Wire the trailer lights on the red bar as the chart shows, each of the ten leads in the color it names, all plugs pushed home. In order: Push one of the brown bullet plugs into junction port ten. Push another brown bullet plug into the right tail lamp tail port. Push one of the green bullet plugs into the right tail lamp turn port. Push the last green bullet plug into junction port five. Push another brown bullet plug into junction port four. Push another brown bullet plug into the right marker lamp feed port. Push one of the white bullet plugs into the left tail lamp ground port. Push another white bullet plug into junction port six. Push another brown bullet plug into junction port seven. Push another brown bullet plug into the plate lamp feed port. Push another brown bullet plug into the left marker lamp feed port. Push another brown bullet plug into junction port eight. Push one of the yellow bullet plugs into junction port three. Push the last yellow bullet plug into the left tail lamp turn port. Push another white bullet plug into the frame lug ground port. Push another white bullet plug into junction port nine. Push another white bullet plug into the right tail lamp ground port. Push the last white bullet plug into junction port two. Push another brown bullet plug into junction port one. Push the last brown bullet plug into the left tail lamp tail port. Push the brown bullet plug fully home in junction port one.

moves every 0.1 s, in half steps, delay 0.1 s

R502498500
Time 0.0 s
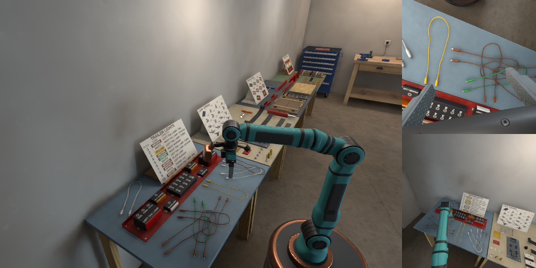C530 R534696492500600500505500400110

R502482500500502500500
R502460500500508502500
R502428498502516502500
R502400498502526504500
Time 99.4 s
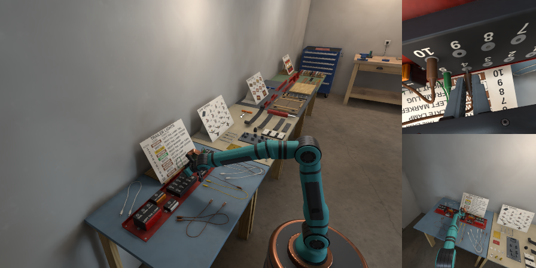C530 R464747546439569538447499415011

hold
hold
R502496499
hold
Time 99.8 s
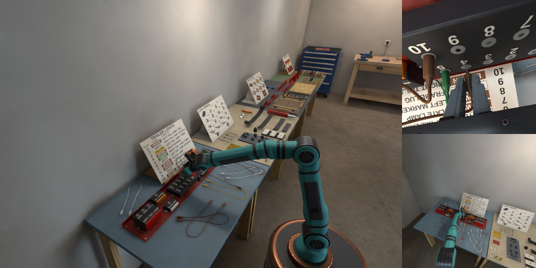C530 R463747547438569538447499415011

R502498499
R502500499
R501504498
R501506498
R503510497
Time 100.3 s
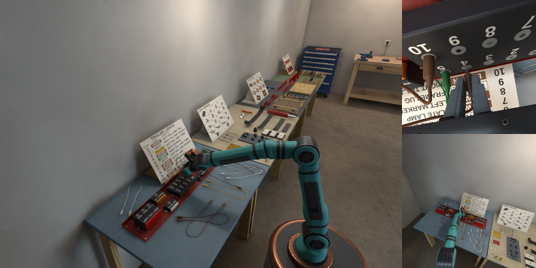C530 R463748547438569538447499415011

R504512499
R502518499
R502520499
R502522499
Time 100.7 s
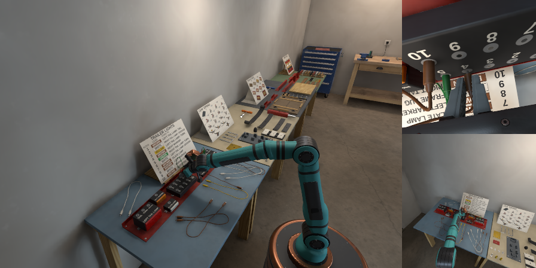C530 R463749547438568538447499415011

R502522499
hold
R502512499
R502504499
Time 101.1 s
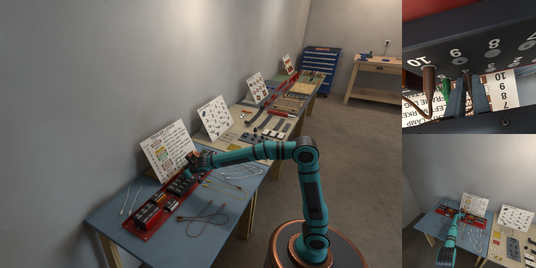C530 R463751547437568538447499415011

R502498499
R502496499
hold
hold
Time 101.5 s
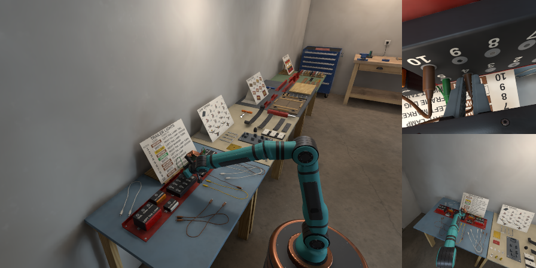C530 R463751547438569538447499415011

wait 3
R503494497
hold
hold
R503494497500500500510
R503494497500500500509
hold
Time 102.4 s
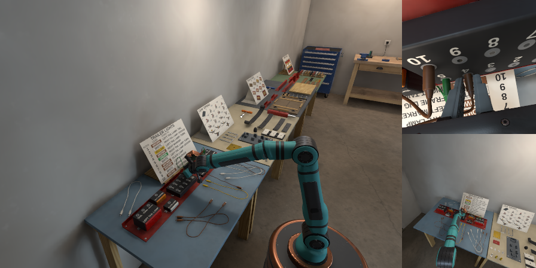C530 R463750547438569538447499415021

hold
R507488496
R518472490
R534450481499500498500
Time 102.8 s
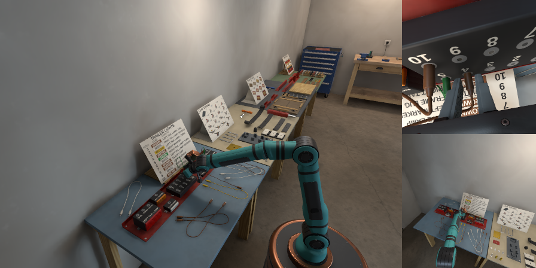C530 R464750547438569538447499415020

R548432473496500495500
R568420469490502486500
R591420468480502475500
R610432471473502464504
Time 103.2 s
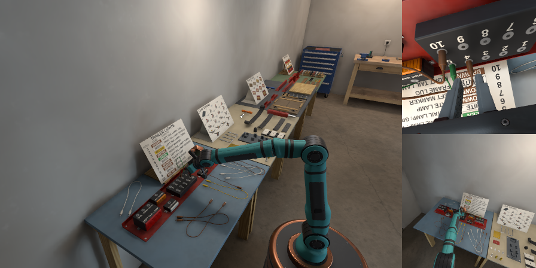C530 R473738542442573536447499415020

R626452475465502456500
R633474481463502450508
R636488485458504445500
R636494489458504443508
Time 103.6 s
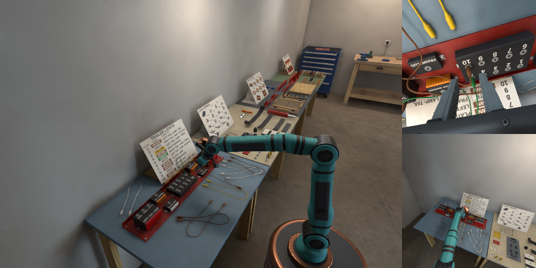C530 R495731538464591519445496417032

R636498491459504441500
R636500493460504440508
R638504492460504440500
R634512492463504443508
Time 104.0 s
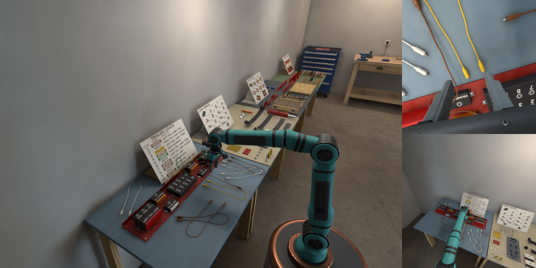C530 R519731537498600496441495419048

R628518492468504446500
R616526492473504455500
R599528493479502463500
R582528495485502471500
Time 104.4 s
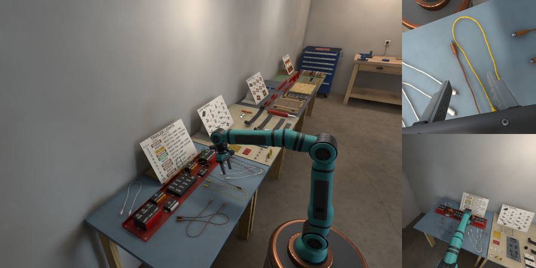C530 R540735536526594476438497421056

R562526496490500478500
R544518497494500486500
R523510499
hold
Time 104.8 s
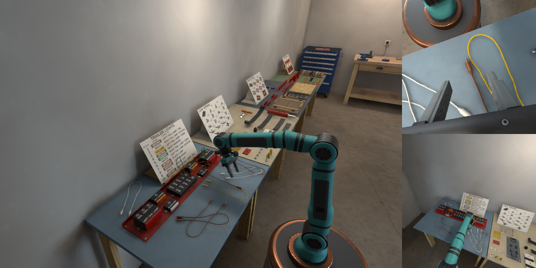C530 R550739535537588470438500422056

hold
hold
hold
hold
R509518493498502496481
